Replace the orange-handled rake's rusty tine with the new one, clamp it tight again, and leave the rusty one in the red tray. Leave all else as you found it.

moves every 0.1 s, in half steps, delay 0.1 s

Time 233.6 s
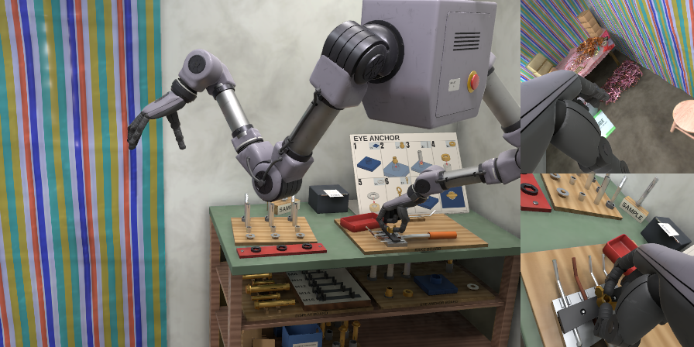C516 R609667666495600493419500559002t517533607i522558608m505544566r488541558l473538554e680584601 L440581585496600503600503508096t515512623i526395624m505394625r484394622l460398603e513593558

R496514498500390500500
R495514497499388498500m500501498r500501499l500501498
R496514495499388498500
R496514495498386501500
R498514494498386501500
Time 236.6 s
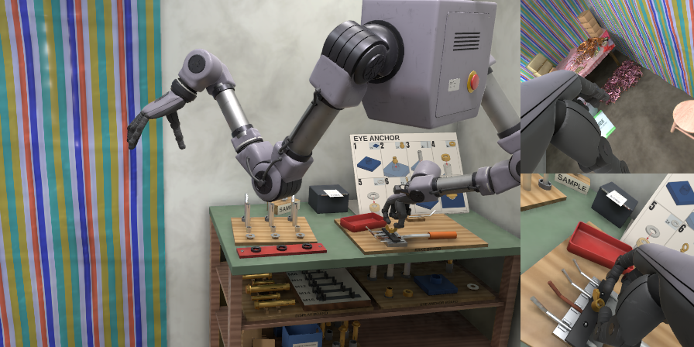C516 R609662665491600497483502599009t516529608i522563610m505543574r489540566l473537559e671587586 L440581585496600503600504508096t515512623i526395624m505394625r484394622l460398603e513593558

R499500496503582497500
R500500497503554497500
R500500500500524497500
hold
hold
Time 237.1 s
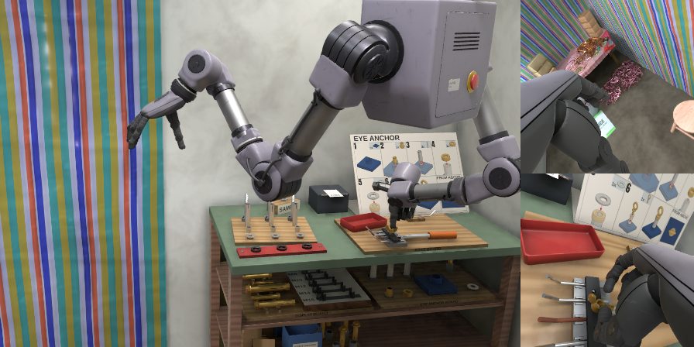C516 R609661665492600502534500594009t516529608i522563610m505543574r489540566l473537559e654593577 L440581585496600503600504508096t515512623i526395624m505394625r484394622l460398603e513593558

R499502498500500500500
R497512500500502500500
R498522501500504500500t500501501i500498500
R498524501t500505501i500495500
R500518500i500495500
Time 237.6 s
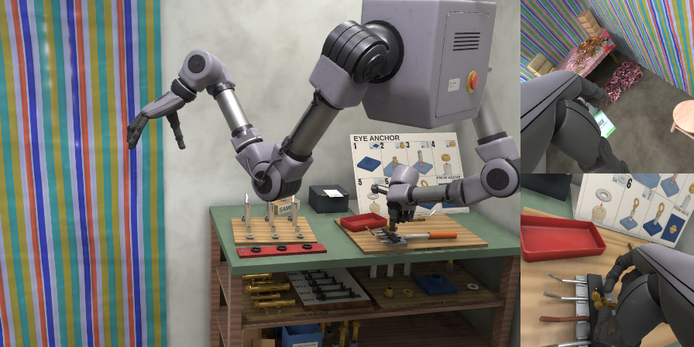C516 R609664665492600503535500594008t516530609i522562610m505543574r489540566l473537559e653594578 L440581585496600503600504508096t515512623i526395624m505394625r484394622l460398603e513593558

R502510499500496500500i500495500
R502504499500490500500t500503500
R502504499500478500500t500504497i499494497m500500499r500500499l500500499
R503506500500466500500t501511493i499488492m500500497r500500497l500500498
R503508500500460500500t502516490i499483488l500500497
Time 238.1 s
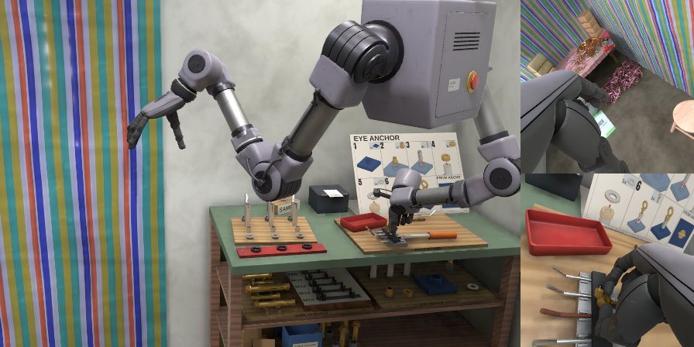C516 R609666665492600502524500597002t516534608i522558610m505543573r489540565l473537559e655593579 L440581585496600503600504508096t515512623i526395624m505394625r484394622l460398603e513593558

R503508500500456500500t502516491i499484490m500500497r500500497
R500508500498436501500t501518491i499483490m500500497r500500497l500500498
R498508501497412500500m500500497l500500498
R498508501499400498500m500500497r500500497l500500498
R498508501500402500500
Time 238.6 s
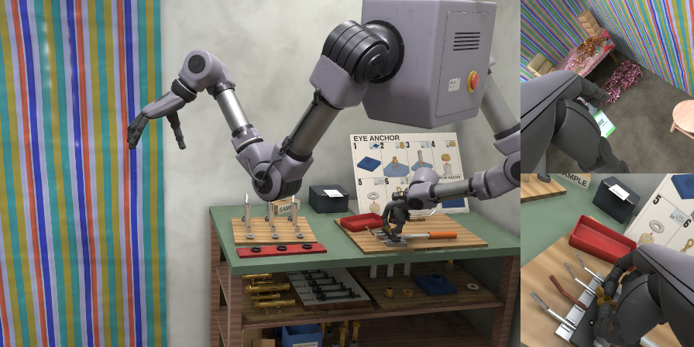C516 R609667666492600496465501594002t517533608i522558609m505543568r489540561l473537555e669588586 L440581585496600503600503508096t515512623i526395624m505394625r484394622l460398603e513593558

R498508501500402500500t501517492m500500497r500501497l500501498
R497508503500398500500
R496508501500398500500m500500497r500501498l500501498
R497508500499400498500
R496508498497398500500
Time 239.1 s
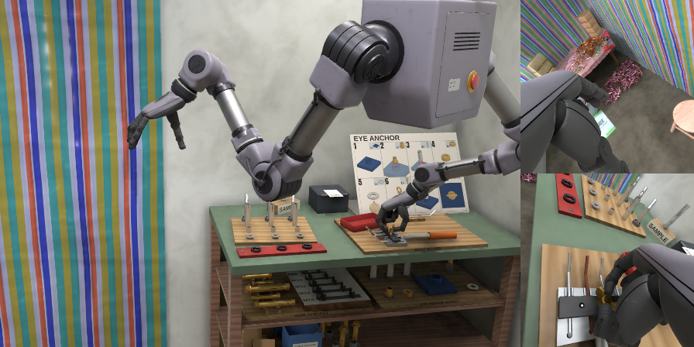C516 R608667666498600493405500531002t517533608i522557609m505544564r488541557l473539552e684581612 L440581585496600503600503508096t515512623i526395624m505394625r484394622l460398603e513593558

R496508498497400500500m500501499r500501499l500501499
R496508498498398501500
R497508497498400501500
R497508497498416501500
R497506497498436501500
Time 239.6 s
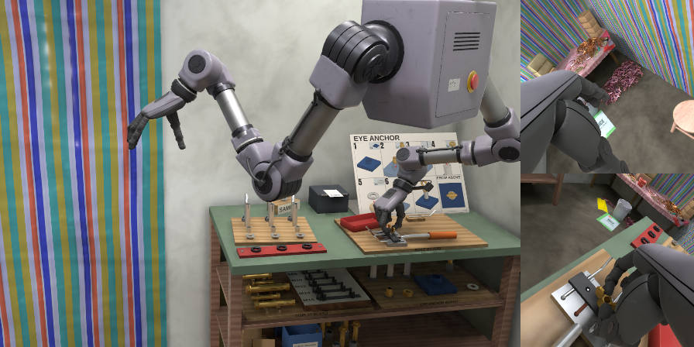C516 R607667666505600493417501445003t517533608i522557609m505544563r488542556l472539551e677584633 L440581585496600503600504508096t515512623i526395624m505394625r484394622l460398603e513593558

R497502497500462500500
R499496498
R499488498
R500482500
R500488500
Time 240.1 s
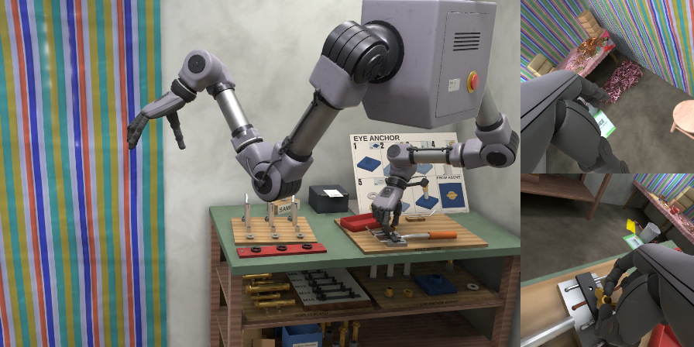C516 R607665665506600495431501427003t516533608i522557610m505544563r488542556l472539551e671588634 L440581585496600503600504508096t515512623i526395624m505394625r484394622l460398603e513594558

R500496500
hold
hold
R505496503500504500500
R512494508500510500500
R528494518500514500500
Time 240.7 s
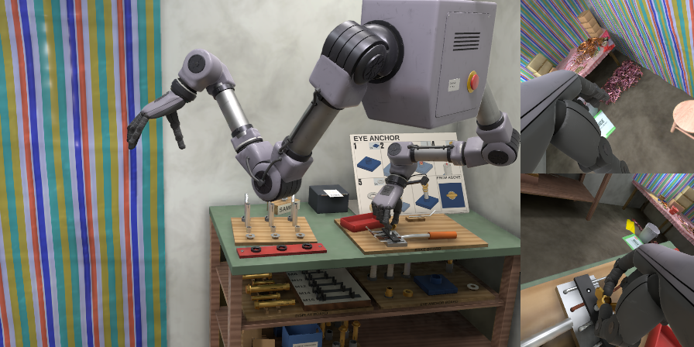C516 R607663665506600495430501428003t516533608i522557610m505544563r488542556l472539551e672587635 L440581585496600503600504508096t515512623i526395624m505394625r484394622l460398603e513593558

R540498524500516500500
R549500532500518500500
R558502536500518500500
R563500539500518500500
R564500541500518500500
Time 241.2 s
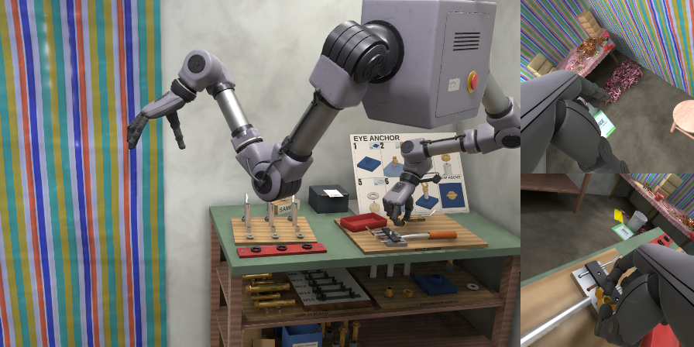C516 R618663672506600494421501439003t516533608i522557610m505544563r488542556l472539551e682574643 L440581585496600503600503508096t515512623i526395624m505394625r484394622l460398603e513593558

R565500542500516500500
R568500542500516500500
R568500542500518500500
R567500541500518500500
R563500539500516500500
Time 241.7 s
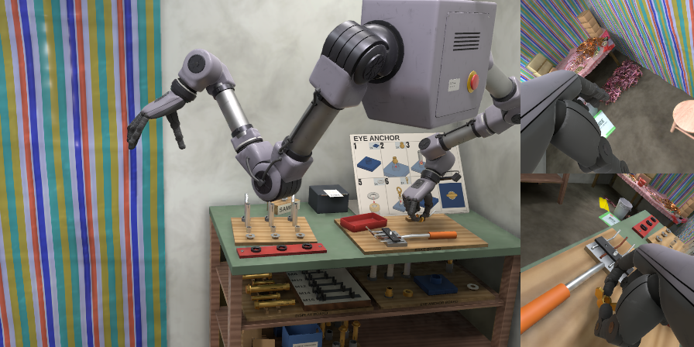C516 R636663683505600493412501453003t516533608i522557610m505544563r488542556l472539551e688560653 L440581585496600503600503508096t515512623i526395624m505394625r484394622l460398603e513593558

R558500536502516499500
R549500532502518499500
R542506525500518500500
R531534519500516500500
R515562509500512500500t503518490i499483488r500501500l500501500
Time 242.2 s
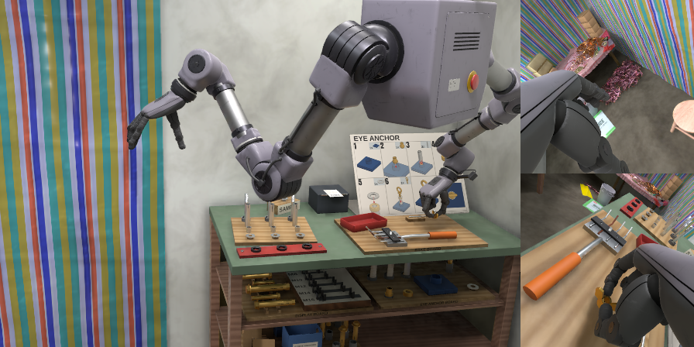C516 R650663692504600492405501468003t516533608i522557610m505544563r488542556l472539551e688554657 L440581585496600503600503508096t515512623i526395624m505394625r484394622l460398603e513593558

R502554499500506500500
R499528498
R503510503
R500506500t501514493i499487491
Rt501505498i500495497
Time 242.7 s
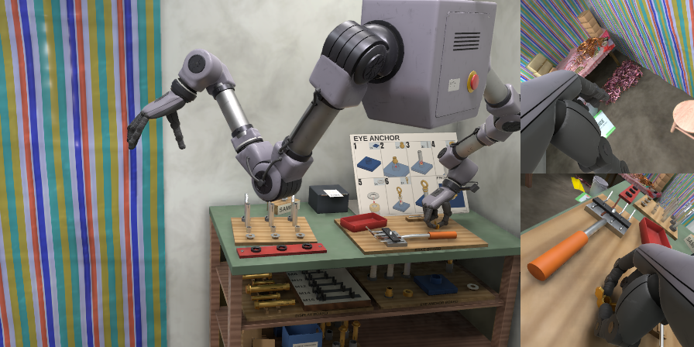C516 R652673694503600492404501473003t517533608i522557610m505544563r488543556l472540551e683567653 L440581585496600503600504508096t515512623i526395624m505394625r484394622l460398603e513593558

Rt500499500i500501500
hold
Rt500499500i500501500
Rt500499500i500501500
Rt500496500i500504500
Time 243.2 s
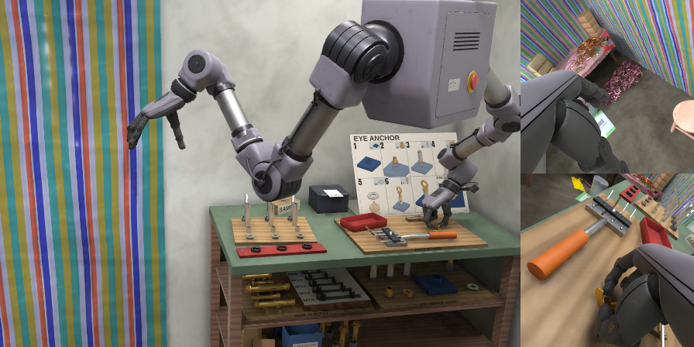C516 R652673694503600492404501473004t517532608i522558610m505544563r488543556l472540551e683567652 L440581585496600503600504508096t515512623i526395624m505394625r484394622l460398603e513593558

Rt500495500i501507500m500499503r500499503l500499502
R500500500500502500500t499497500i500505500m500500506r500498506l500499504
Rt499500500m500500507r500497507l500499504
Rm500500506r500498506l500499505
Rm500499505r500499504
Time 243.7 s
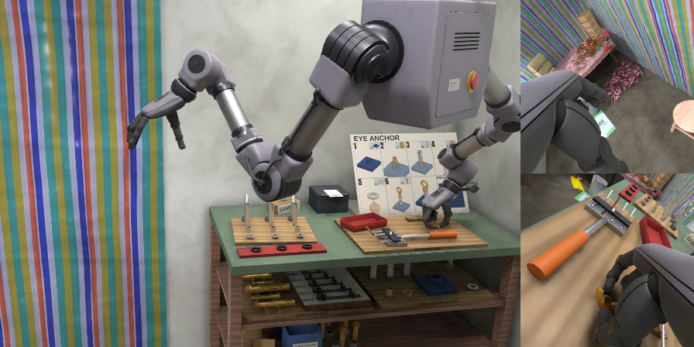C516 R652674693503600492403501474011t516528608i522564610m505544568r489541561l473539555e683567652 L440581585496600503600504508096t515512623i526395624m505394625r484394622l460398603e513593558

Rl500499503
Rm500500502l500499502
Rr500500501
R500498500
R500488500
R498478501t500498500i500502500
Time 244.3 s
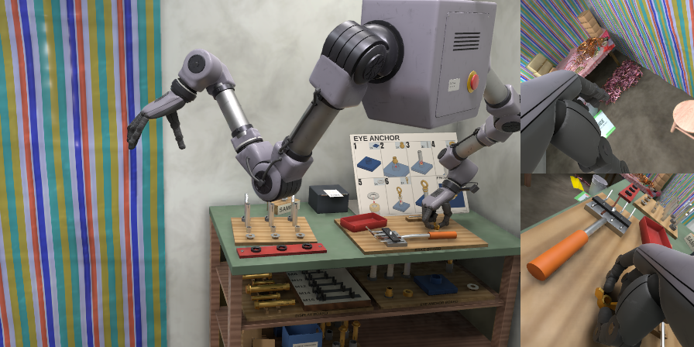C516 R652673694503600492403501474010t516529608i522564610m505543574r489540566l473538559e683567652 L440581585496600503600504508096t515512623i526395624m505394625r484394622l460398603e513593558

R492470496500502500500t500494500i501505500
R484470490501506502500i501506500
R471472480503508500500
R459478472503510500500
R444482463501510502500
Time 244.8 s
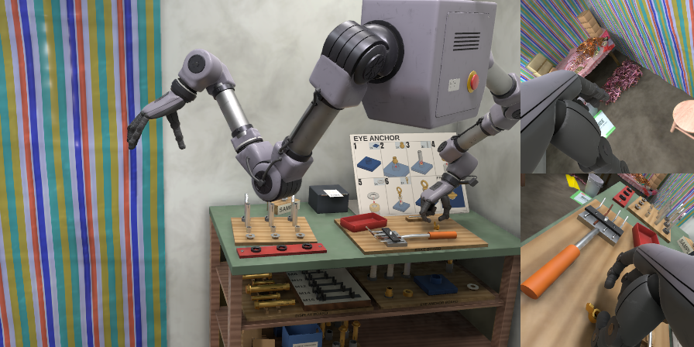C516 R649666692503600494403501477019t516523608i523570610m505543574r489540566l473538559e688556655 L440581585496600503600503508096t515512623i526395624m505394625r484394622l460398603e513593558

R436486459501510502500
R431490456504510502500
R427492451504510502500
R421496448503510503500
R421498451503510503500
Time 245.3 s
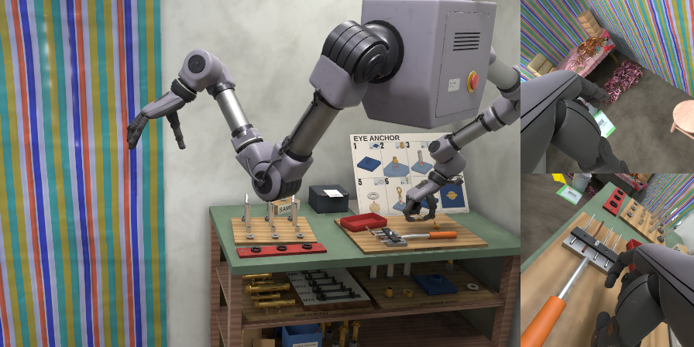C516 R632663681502600496401501486019t516523608i523571610m505543574r489540566l473538559e692553652 L440581585496600503600504508096t515512623i526395624m505394625r484394622l460398603e513593558

R428502456503510500500
R433504459504512499500
R440504464504512502500
R449506469504510502500
R465508479504508499500
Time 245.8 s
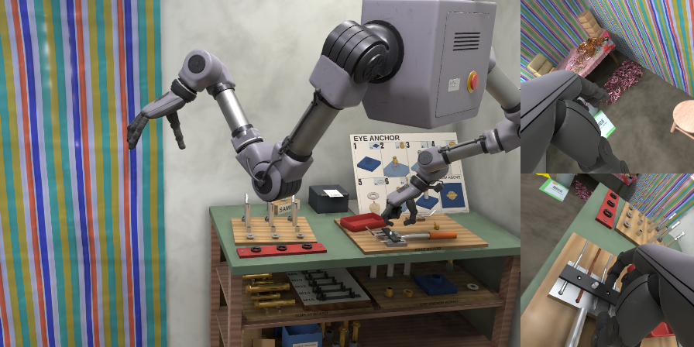C516 R613663669500600498400500496019t516523608i523571610m505543574r489540566l473538559e690571631 L440581585496600503600504508096t515512623i526395624m505394625r484394622l460398603e513593558

R479506486503508500500
R489504493
hold
hold
hold
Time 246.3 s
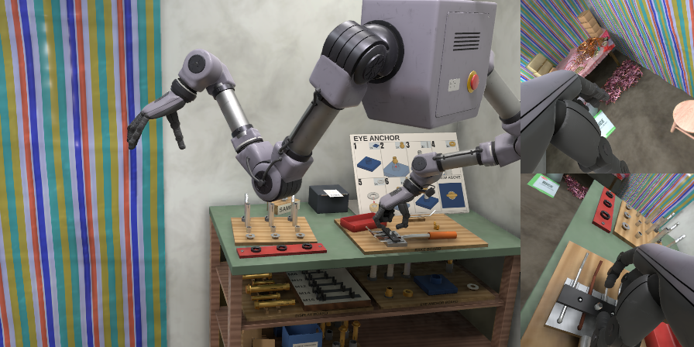C516 R608664666500600500400500502019t516523608i523571610m505543574r489540566l473538559e686578621 L440581585496600503600504508096t515512623i526395624m505394625r484394622l460398603e513593558

hold
R503514500500502503500
R504526499499502508500
R502526499
R501520502
R500514500
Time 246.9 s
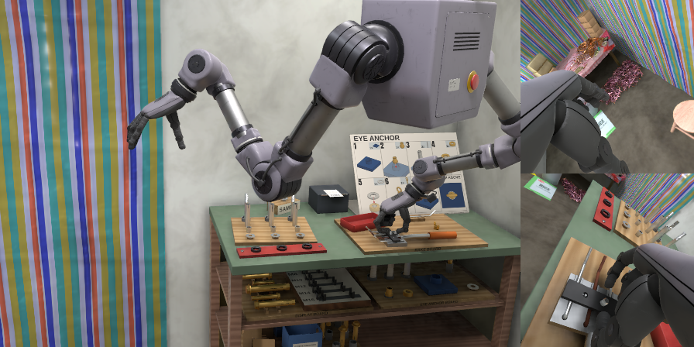C516 R608668666496600500400496502019t516523608i523571610m505543574r489540566l473538559e685579621 L440581585496600503600504508096t515512623i526395624m505394625r484394622l460398603e513593558

R502508499
hold
hold
Rt500502500i500498500
Rt500505500i500495500
hold
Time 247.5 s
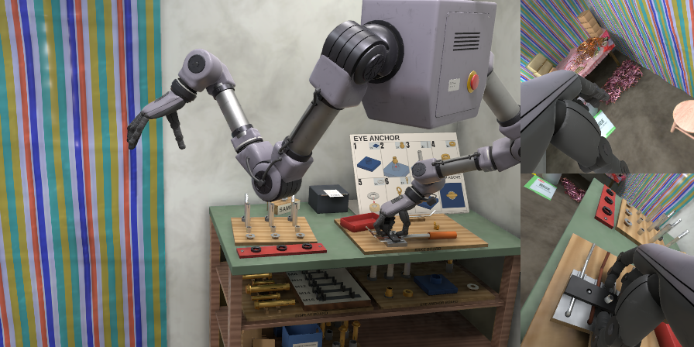C516 R608670666496600500400496502019t516523608i523570610m505543574r489540566l473538559e684580620 L440581585496600503600504508096t515512623i526395624m505394625r484394622l460398603e513593558

Ri500495500
Ri500495500
Ri500495500
Rt500498499i500499499
Rt500503498i500496497m500500499r500500498l500500499
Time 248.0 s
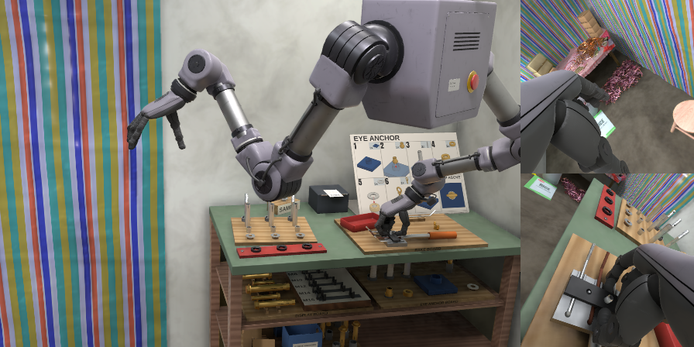C516 R608670666496600500400496502011t516527608i522563610m505543574r489540566l473538559e684580620 L440581585496600503600504508096t515512623i526395624m505394625r484394622l460398603e513593558

Rt501507497i500493496m500500497r500500497l500500497
Rt501508498i500492496r500500497
Rt501509497i499490496m500500497r500500497l500500498
R500496500m500500497r500500497l500500498
R500494500m500500497r500500497l500500498
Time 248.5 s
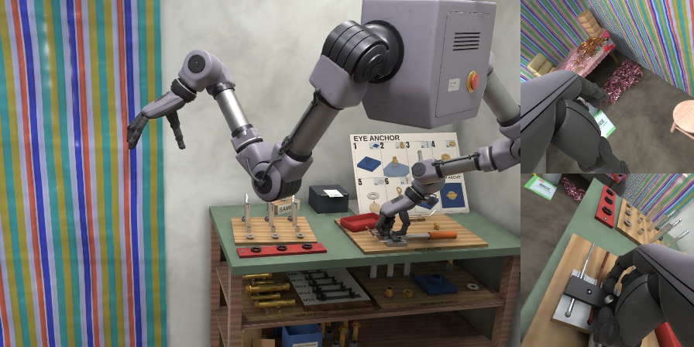C516 R608670666496600500400496502009t516528607i522562608m505544571r489540563l473538556e684581620 L440581585496600503600504508096t515512623i526395624m505394625r484394622l460398603e513593558

R500490500t501509497m500500497r500500497l500500498
R500486500m500500497r500501497l500501498
R501482502
R501480502t502511496i499491497m500500497r500501498l500501498
R500486500
